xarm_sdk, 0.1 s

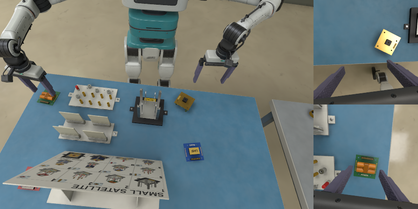R 483 -528 906, 0 0 -100, -21 -98 0, 81. L 449 269 989, 0 0 -100, 0 -100 0, 128. Base. Camera 959 -50 1603, -51 8 -86, 2 100 8
right.set_servo_cartesian([483.1, -527.6, 905.6, -180.0, 0.0, -12.3])
right.set_gripper_position(537)
left.set_servo_cartesian([448.7, 269.0, 988.9, -180.0, 0.0, 0.0])
left.set_gripper_position(850)
base.move(0.0, 0.0, 0.0)

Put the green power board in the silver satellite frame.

right.set_servo_cartesian([483.5, -527.9, 894.1, -180.0, -0.1, -12.3])
left.set_servo_cartesian([448.7, 269.1, 988.8, -180.0, 0.0, 0.0])
